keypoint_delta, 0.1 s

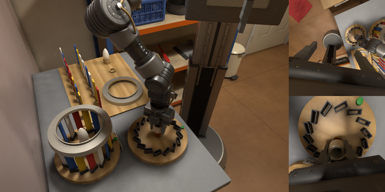R 57 684 538, 0 100 0, 87 0 -50, 40. L 288 213 460, 0 100 0, -99 0 14, 110. Base. Camera 759, 0 68 73, 100 0 0

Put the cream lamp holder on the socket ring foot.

R500505500508501495493500504 L500500500 B500500500
